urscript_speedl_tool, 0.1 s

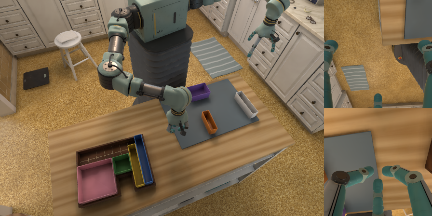R 61 831 442, 0 100 -1, -96 0 29, 18, tips 0 -17 147, 15 8 146, -14 8 146. L 525 721 885, 0 100 0, -70 0 -72, 142, tips 0 82 147, 71 -41 147, -71 -41 147. Base. Camera 945, -1 83 56, 100 1 0

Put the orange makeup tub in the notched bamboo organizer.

speedl(in_tool([-0.121, -0.190, -0.001, -0.01, 0.03, -0.71]), a=5) # right
rq_move(223) # right
set_thumb([0.000, 0.000, 0.000]) # right
set_index([0.000, 0.000, 0.000]) # right
set_middle([0.000, 0.000, 0.000]) # right
speedl(in_tool([0.000, -0.003, 0.001, 0.00, 0.00, 0.00]), a=5) # left
rq_move(0) # left
set_thumb([0.000, 0.000, 0.000]) # left
set_index([0.000, 0.000, 0.000]) # left
set_middle([0.000, 0.000, 0.000]) # left
set_base([0.000, 0.000, 0.00])
